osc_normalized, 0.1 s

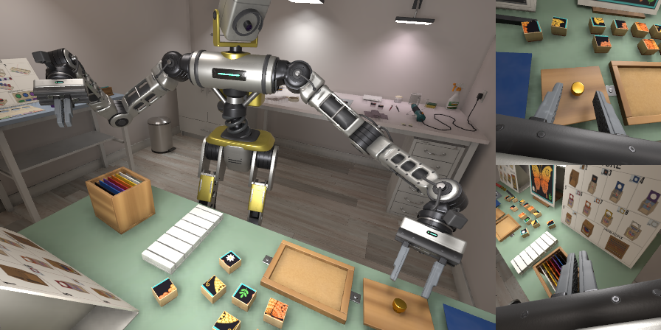R 471 -311 280, 63 53 -57, 65 -76 0, 5. L 530 530 67, 69 -34 -64, -44 -90 0, 46. Base. Camera 943 281 501, -86 -21 -47, -26 97 5

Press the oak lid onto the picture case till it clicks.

[0.000, 0.000, 0.000, 0.000, 0.000, 0.000, 0.86, 0.037, -0.026, -0.046, 0.000, 0.000, 0.000, 0.16, 0.000, 0.000, 0.000]
